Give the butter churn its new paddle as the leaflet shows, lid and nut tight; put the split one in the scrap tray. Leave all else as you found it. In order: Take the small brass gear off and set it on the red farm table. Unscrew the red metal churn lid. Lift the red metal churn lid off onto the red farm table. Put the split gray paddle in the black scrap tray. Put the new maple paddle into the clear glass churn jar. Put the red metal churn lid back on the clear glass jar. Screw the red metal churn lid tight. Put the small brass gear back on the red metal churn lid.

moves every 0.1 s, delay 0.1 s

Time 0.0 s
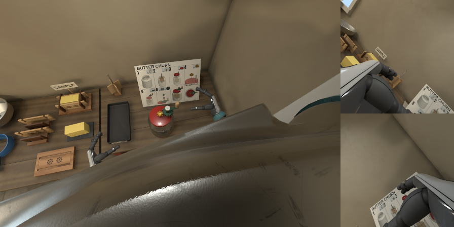C565 R533665346405507530529491595096t515488623i521606624m504606625e571607272 L426670293555511583583494445096t515512623i521394624m504394625e426607202

hold
R499500501
R496499504501500499500
R491497510502501497500
R486495516504502494500
R480493521505503492500
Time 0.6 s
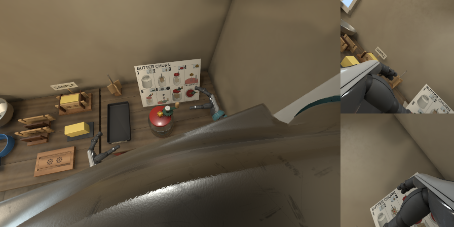C565 R531664348405508531530489595096t515488623i521606624m504606625e570607272 L426670293555511583583494445096t515512623i521394624m504394625e426607202

R474489526506503490500e493500505
R467485531507503488500e493500507
R462481534508503486500e490500508
R457477534508502484500e487500508
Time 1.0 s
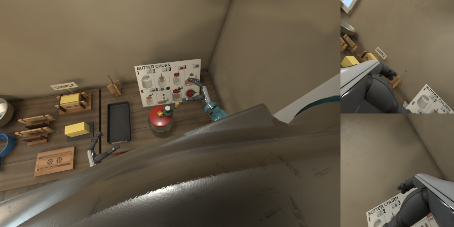C565 R520660359409519536531476592096t515488623i521606624m504606625e567607275 L426670293555511583583494445096t515512623i521394624m504394625e426607202

R452470533508501483500e486499509
R447464531508500482500e485499510
R444459526508499481500e484499510
R441452519508496480500e482498511
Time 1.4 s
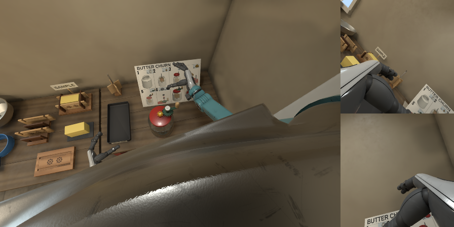C565 R500648374416536541524458587096t515488623i521606624m504606625e560607279 L426670293555511583583494445096t515512623i521394624m504394625e426607202

R439446510509493480500e482497511
R442446501509490478500e483496513
R453459493507486475500e490494516
R473474494502487475500e497492519
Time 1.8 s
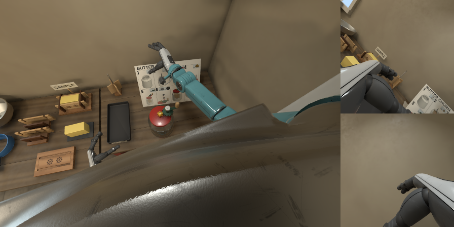C565 R474627379426555538500443582096t515488623i521606624m504606625e553605284 L427669293555511583583494445096t515512623i521394624m504394625e426607202

R489483497496489478500e500491521
R499484499493491480500e501490521
R503483495493490481500e501490521
R504482491493489483500e501490520
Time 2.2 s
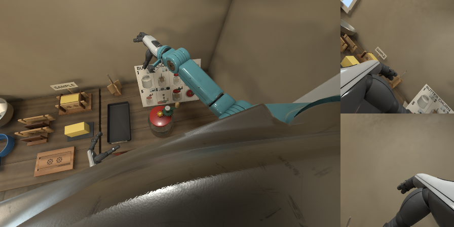C565 R468618377443578525469451581096t515488623i521606624m504606625e551602292 L426670293555511583583494445096t515512623i521394624m504394625e426607202

R510482492491492485500e500489519
R516481495489495488500e500488518
R519481495488497490500e500489517
R519481494489497491500e500490515
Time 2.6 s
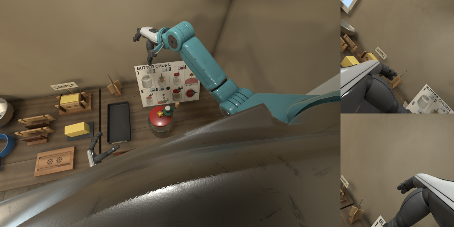C565 R473611373460591508450471581096t515488623i521606624m504606625e552597300 L426670293555511583583494445096t515512623i521394624m504394625e426607202

R518482492490497492500e500490514
R517483492491497492500e500490512
R515485492493497493500e499492510
R513487492494497494500e500493508
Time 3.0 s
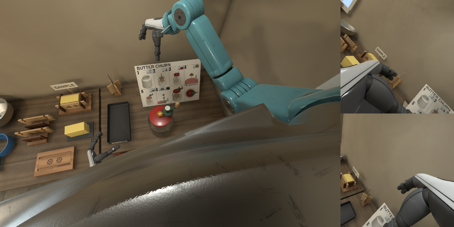C565 R481603369472596493444489582096t515488623i521606624m504606625e552593306 L426670293555511583583494445096t515512623i521394624m504394625e426607202

R510490493495498495500e500494507
R508493495497499497500e500496505
R505496497498499498500
R502498499
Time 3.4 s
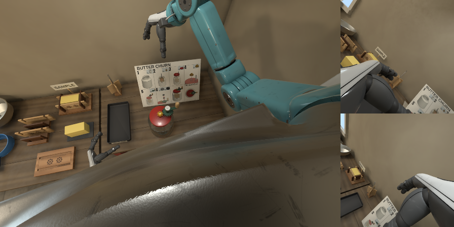C565 R486599366478597486441499581096t515488623i521606624m504606625e552591309 L427670293555511583583494445096t515512623i521394624m504394625e426607202

hold
hold
hold
Li499500500m500510500
Li497500500m500534493
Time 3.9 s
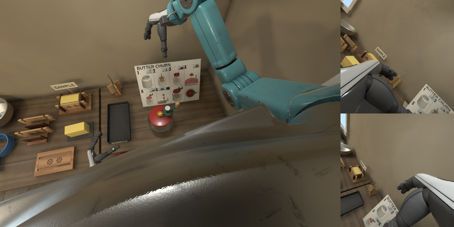C565 R486598366479597485441500580096t515488623i521606624m504606625e552591309 L426670293555511583583494445096t515512623i521394624m504394625e426607202

Li495500500m501555471
Li495500500m502550457
Lm502529461
Lm501509478
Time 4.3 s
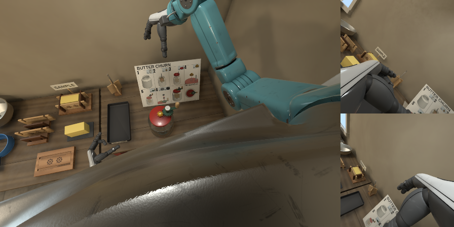C565 R486598366479597485441500580096t515488623i521606624m504606625e552591309 L426670293555511583583494445073t515512623i516395624m505452592e426607202

Lm500502492
Lm500500494
hold
hold
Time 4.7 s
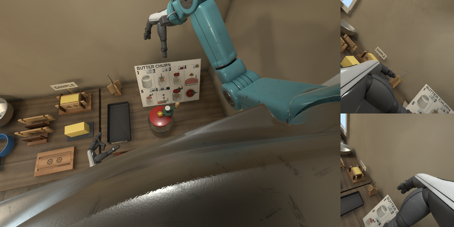C565 R486598366479597485441500580096t515488623i521606624m504606625e552591309 L426670293555511583583494445072t515512623i515395624m506456576e426607202

hold
Rt500498500i500503499m500501500
Rt500491496i500511495m500507497
Rt499484491i500519489m500515491
Rt500480486i500523484m500517488
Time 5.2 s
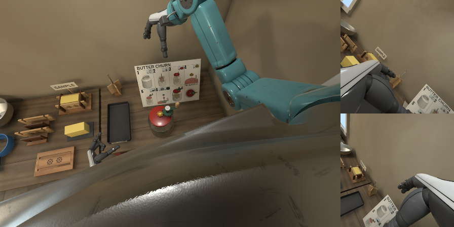C565 R486598366479597485441500580096t515483621i521611622m504610624e552591309 L426670293555511583583494445072t515512623i515395624m506456574e426607202

Rt500483487i500515487m500516487
Rt499490491i500509490m500511490
Rt498496496
hold
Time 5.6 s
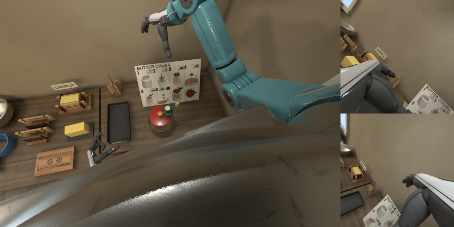C565 R486598366479597485441500580096t514464607i521628609m504628609e552591309 L426670293555511583583494445072t515512623i515395624m506456574e426607202

Rt501500499
hold
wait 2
L502500503
L505499509499502499500
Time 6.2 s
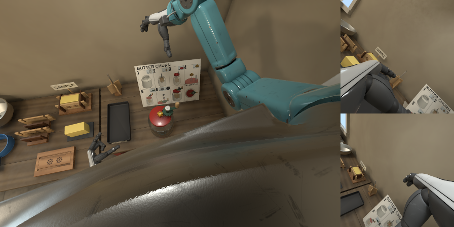C565 R486598366479597485441500580096t515464606i521630607m504630608e552591309 L427670293555511583583494445072t515512623i515395624m506456574e426607202

L511497518498504498500
L516494527498506497500
L523492534497507496500
L528489540495508496500
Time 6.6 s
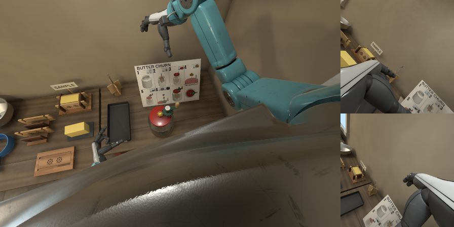C565 R486598366479597485441500580096t515464606i521630607m504630608e552591309 L432668302561511579579490440072t515512623i515395624m506456574e426607205

L534486545494510496500
L539482547493512497500
L543477546492513498500
L546473544492513500500
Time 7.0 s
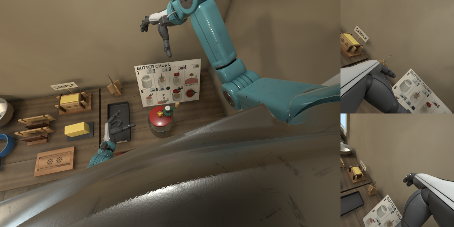C565 R486598366479597485441500580096t515464606i521630607m504630608e552591309 L449661321573514567568480430072t515512623i515395624m506456574e424608215

L549470540491513502500
L550468535490513504500
L549466528490512507500e493492534
L546466521490511509500e491490535
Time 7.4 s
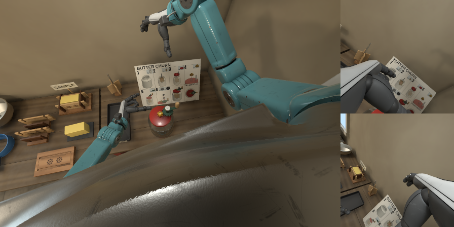C565 R486598366479597485441500580096t515464606i521630607m504630608e552591309 L470648336583525549555472421072t515512623i515395624m506456574e422606228

L540466514490509512500e491488535
L535467506491508514500e492487534
L529469500493506515500e492485533
L523472496494504516500e493483532
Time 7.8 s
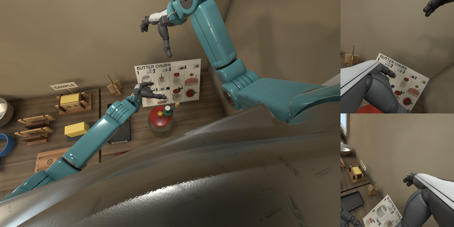C565 R486598366479597485441500580096t515464606i521630607m504630608e552591309 L487635341582545535550471419072t515512623i515395624m506456574e420602242

L516473492495502517500e494482530
L509475490496500517500e494482528
L504477488498498516500e495482526
L499479487499497515500e495482523
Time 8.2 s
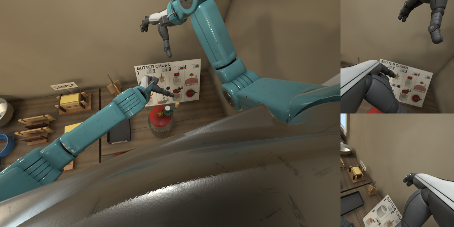C565 R486598366479597485441500580096t515464606i521630607m504630608e552590309 L493624337569566530556479420072t515512623i515395624m506456574e417594255

L496481487500497514500e496483520
L493484488501497513500e497484517
L492486490501496511500e498486514
L493488492501496509500e499489512
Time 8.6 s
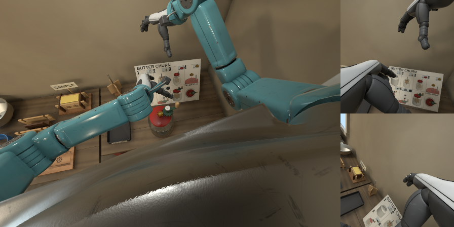C565 R486598366479597485441500580096t515464606i521630607m504630608e552591309 L490616331552578535563492422072t515512623i515395624m506456574e415587263

L494491493501497507500e499491509
L495494495501498505500e499494506
L497496497500499503500
hold
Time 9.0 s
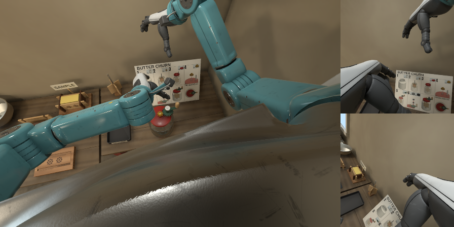C565 R486598366479597485441500580096t515464606i521630607m504630608e552590309 L487613329544581538566500425072t515512623i515395624m506456574e415583267

hold
hold
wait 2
B500502498
B502509489
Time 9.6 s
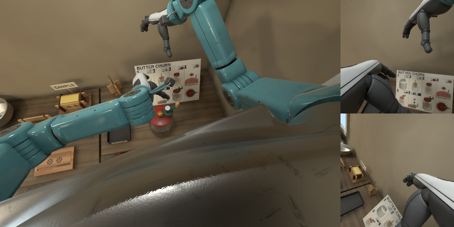C565 R486598366479597485441500580096t515464606i521630607m504630608e552590309 L487613329543582538566500425072t515512623i515395624m506456574e415583268

B504521475
B507534460
B510544448
B512551439
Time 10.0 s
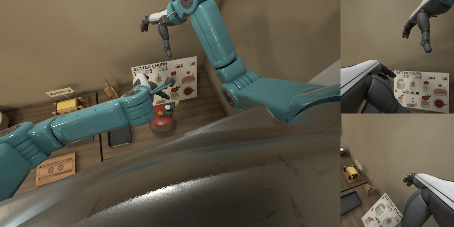C565 R486598366479597485441500580096t515464606i521630607m504630608e552591311 L487613329543582538566500425072t515512623i515395624m506456574e416583266

B513556434
B513558431
B513557431
B513553436
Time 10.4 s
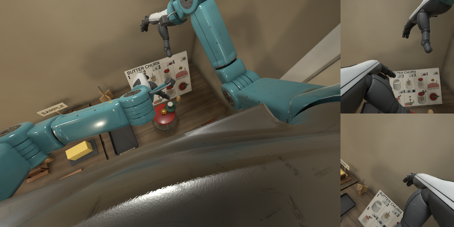C565 R486598366479597485441500580096t515464606i521630607m504630608e553591311 L487613329543582538566500425072t515512623i515395624m506456574e417583266

B512547443
B509539453
B506529465
B503517480
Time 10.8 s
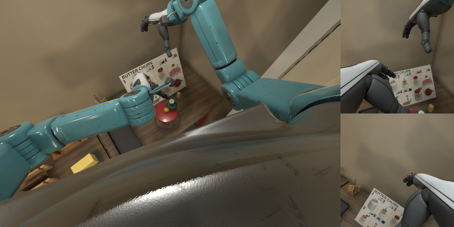C565 R487598366479597485441500580096t515464606i521630607m504630608e554591310 L487613329543582538566500425072t515512623i515395624m506456574e417583267

hold
hold
hold
hold
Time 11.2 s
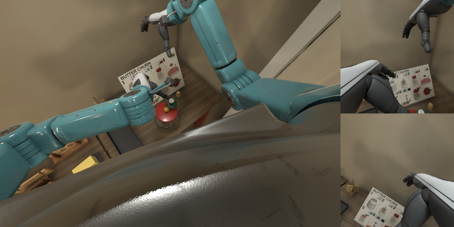C565 R486598366479597485441500580096t515464606i521630607m504630608e552591309 L487613329543582538566500425072t515512623i515395624m506456574e414583268

hold
hold
hold
hold
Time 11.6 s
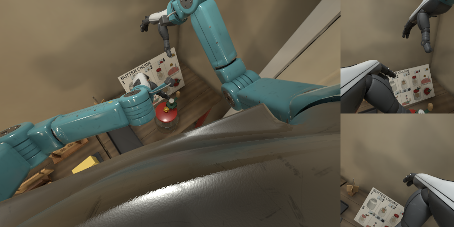C565 R486598366479597485441500580096t515464606i521630607m504630608e552591309 L487613329543582538566500425072t515512623i515395624m506456574e415583268

hold
hold
hold
hold
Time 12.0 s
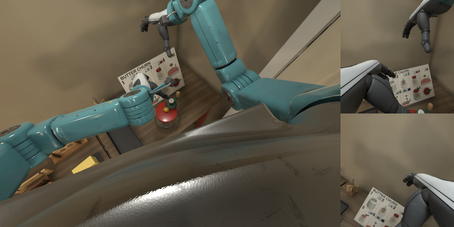C565 R486598366479597485441500580096t515464606i521630607m504630608e552590309 L487613329543582538566500425072t515512623i515395624m506456574e415583268

hold
hold
R500501500 L500501500e501505497
R500505500e501504501 L500505500e505518490
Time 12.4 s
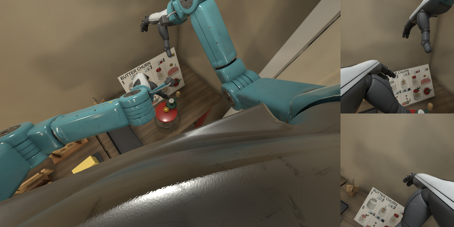C565 R486598366479597485441500580096t515464606i521630607m504630608e552590309 L487613329543582538566500425072t515512623i515395624m506456574e415583268

R500510500e503509501 L500510500e509529485
R500516500e503515502 L500516500e511536483
R500520500e502519501 L500520500e512539483
R500525500e503522500 L500525500e512539482
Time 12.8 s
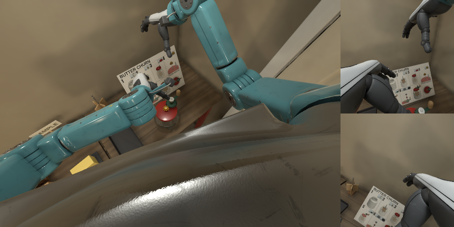C565 R486598366479597485441500581096t515464606i521630607m504630608e553589310 L487613329543582537566499425072t515512623i515395624m506456574e418589262

R500526500e503522499 L500526500e512536484
R500524500e502521499 L500524500e511533486
R500520500e501520501 L500520500e509529490
R500520500e501520501 L500520500e508528492
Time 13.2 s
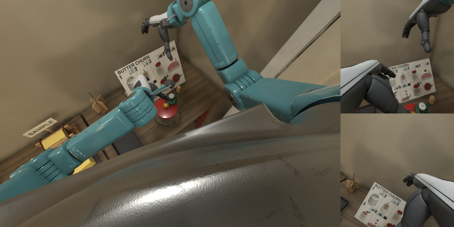C565 R486600365479597485441500580096t515464606i521630607m504630608e554589309 L487615329543582537566499425072t515512623i515395624m506456574e423595255

R500521500e502520501 L500521500e508528491
R500520500e502520501 L500520500e508527492
R500520500e501520501 L500520500e509527492
R500520500e501520501 L500520500e508527493
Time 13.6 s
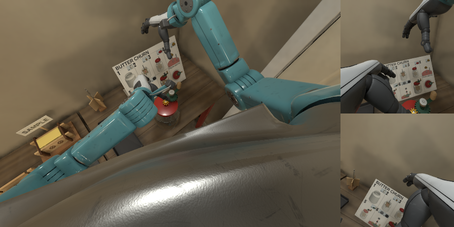C565 R486600365479597485441500580096t515464606i521630607m504630608e555589309 L487614328543582538566499425072t515512623i515395624m506456574e426598251

R500520500e501520501 L500521500e509527493
R500521500e501521501 L500521500e509527492
R500521500e501521501 L500521500e510527492
R500522500e501521501 L500521500e510527492
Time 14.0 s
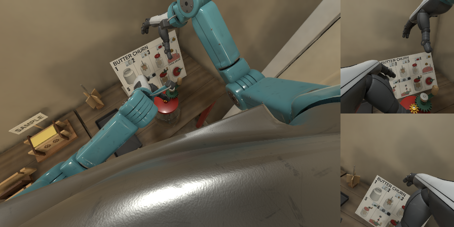C565 R487600365479597485441500580096t515464606i521630607m504630608e555589309 L487614328543582538566500425072t515512623i515395624m506456574e430601247

R500521500e501521502 L500520500e510526492
R500520500e501521502 L501520500e511526492
R500520500e501520502 L500521500e512526492
R500521500e502521502 L500522500e514526489
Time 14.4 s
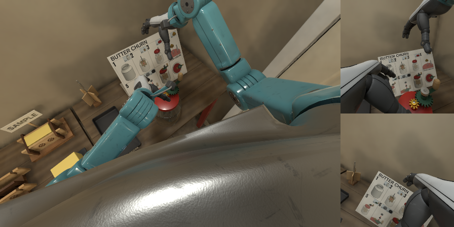C565 R487600364479597485441500580096t515464606i521630607m504630608e556589309 L488614327543582537566499425072t515512623i515395624m506456574e435603243

R500520500e502520502 L500520500e516526489
R500516500e501519504 L500516500e517525491
R500510500e501514504 L500510500e518520492
Le516511491
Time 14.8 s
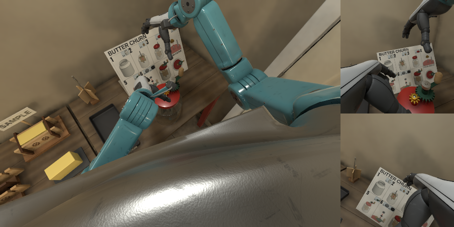C565 R487598363479597485441500580096t515464606i521630607m504630608e557589309 L488613326543582537566499425072t515512623i515395624m506456574e442605238

R500501500 L500501500
hold
hold
hold
hold
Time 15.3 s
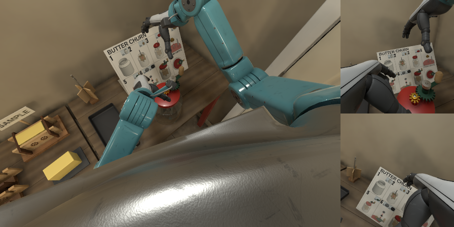C565 R487598363479597485441500580096t515464606i521630607m504630608e557589310 L488612326543582538566500425072t515512623i515395624m506456574e446607236

hold
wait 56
Le496500503
R500503500 L501503500e481499513
R500506500e505503503 L500506500e478501515
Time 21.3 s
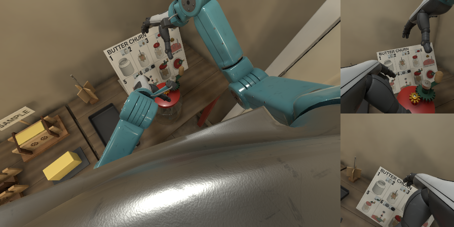C565 R487598363479597485441500580096t515464606i521630607m504630608e557589310 L488612326543582538566500425072t515512623i515395624m506456574e445607236

R500508500e506504504 L499508500e488505508
R500508500e505506503 L500508500e497508502
R500507500e503506503 L501508500e500508500
R500506500e503505503 L500506500e500507500
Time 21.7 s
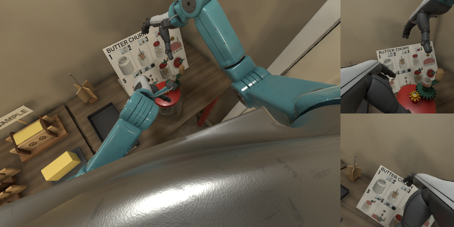C565 R487598363479597485441500580096t515464606i521630607m504630608e559589310 L488613326543582538566500425072t515512623i515395624m506456574e440606240

Re503502502 L500503500
hold
hold
hold
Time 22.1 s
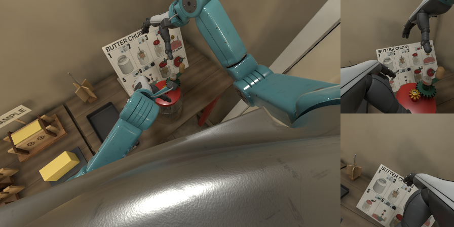C565 R487598362479597485441500580096t515464606i521630607m504630608e561588311 L488612326543582538566500425072t515512623i515395624m506456574e440606240

hold
hold
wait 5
L500507506500504500500t500498501i500508502
L501514514500508500500t500493502i500513502
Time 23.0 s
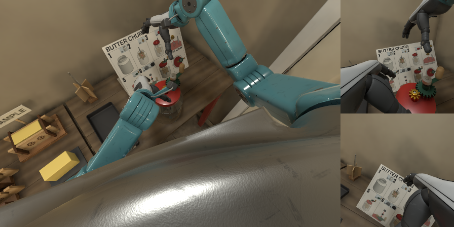C565 R487598362479597485441500580096t515464606i521630607m504630608e561588311 L488613326543582537566500425072t515512623i515395624m506456574e440606240

L503520520500511500500t500488501i500516501
L505523522501512500500t500488501i500512500
L507523518501509500500t500490500i500510500
L508521513500505500500i500511500
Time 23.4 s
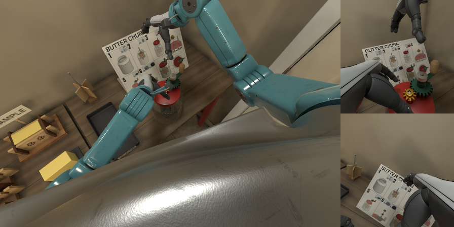C565 R487598362479597485441500580096t515464606i521630607m504630608e561588311 L490622334548582530553500415050t515500626i515412625m506456574e436605243

L510518508t500496499i500505500
L508514506t500492499i500504500
L505507503t500490500i500503500
Lt500490500i500503500
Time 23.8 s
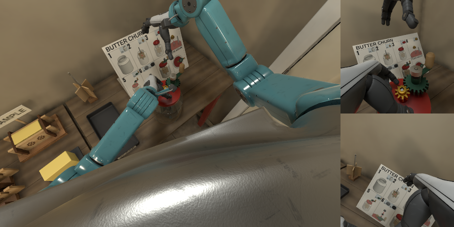C565 R487598362479597485441500580096t515464606i521630607m504630608e561588311 L494629337549582529551500414039t515492625i515420626m506456574e438604245

L500500500t500499500i500506500
Lt500501500i500501500
Lt500497500i500502500
Li500505500
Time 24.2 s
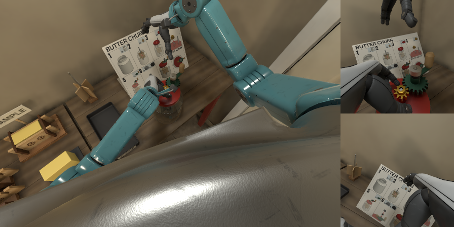C565 R487598362479597485441500580096t515464606i521630607m504630608e561588311 L494629337549582529551500414033t515488625i515424626m506456574e438604245

hold
Lt500495500i500505500
Lt500495500i500506500
Lt500495500i500506500
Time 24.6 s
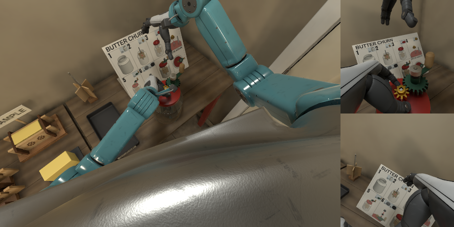C565 R487598362479597485441500580096t515464606i521630607m504630608e561588311 L494629337549582529551500414024t515482625i516429626m506456574e438604245

Lt500495500i500506500
Lt500495500i500506500
Lt500494500i500501500
Lt500497499i500504499
